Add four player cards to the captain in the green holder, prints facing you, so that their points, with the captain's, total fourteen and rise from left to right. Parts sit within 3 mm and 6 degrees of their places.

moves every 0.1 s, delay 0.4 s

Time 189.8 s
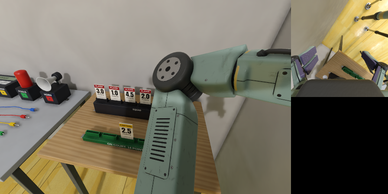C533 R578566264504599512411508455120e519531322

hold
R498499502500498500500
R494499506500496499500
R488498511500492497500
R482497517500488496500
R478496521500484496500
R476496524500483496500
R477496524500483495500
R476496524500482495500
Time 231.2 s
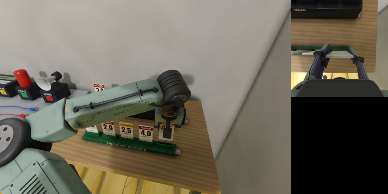C533 R521595346507592538598500481057e432558297

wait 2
R501501499
R501502499
R501503499
R500504499
R500505500
R500505500
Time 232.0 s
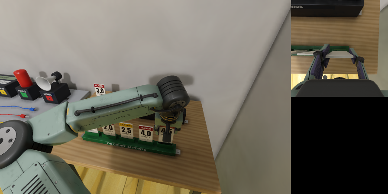C533 R521598345507592538598500481057e431559298

R500505500
R500505500
R500505500
R500505500
R500505500
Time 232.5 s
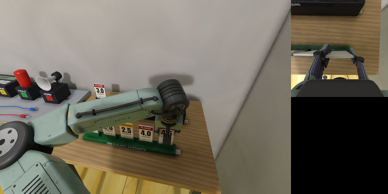C533 R521600345507592538598500481057e431560298

R500504500
R500504500
R500505500
R500505500
R500505500
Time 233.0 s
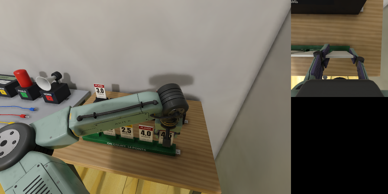C533 R521603345507592538598500481057e431562298

R500504500
R500500500
hold
hold
hold
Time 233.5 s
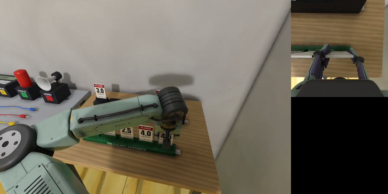C533 R521605345507592538598500481057e431563298

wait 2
R500500500500500500510
hold
R500500500500500500513
hold
R499498499
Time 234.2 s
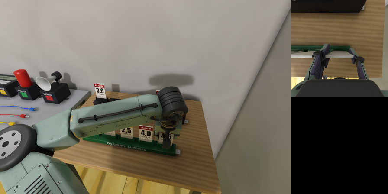C533 R521605345507592538598500481057e431563298

R499491496
R499482492
R498473489
R497467487
R497464484e498481491
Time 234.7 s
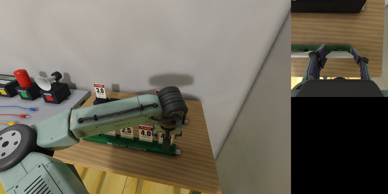C533 R521605345507592538598500481072e431563298

R496464482
R495462479
R495461476
R496463475
R496466477e499483489
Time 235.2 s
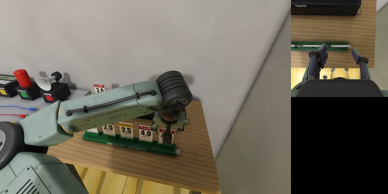C533 R520590339508592538598500481072e430556295

R496474483e500486491
R497483489e501491494
R499492495
hold
hold
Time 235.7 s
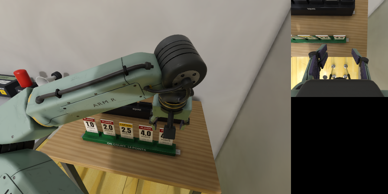C533 R517570326508592538598500481072e430547289

hold
hold
hold
hold
hold
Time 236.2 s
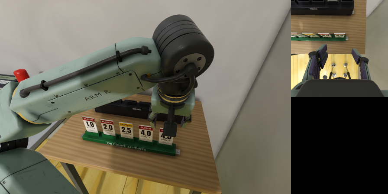C533 R517565323507592538598500481072e430544288

hold
hold
hold
hold
hold
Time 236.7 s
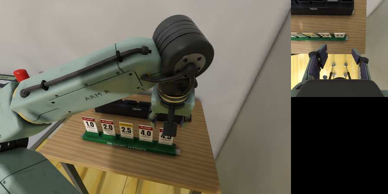C533 R517565323507592538598500481072e430544288

done
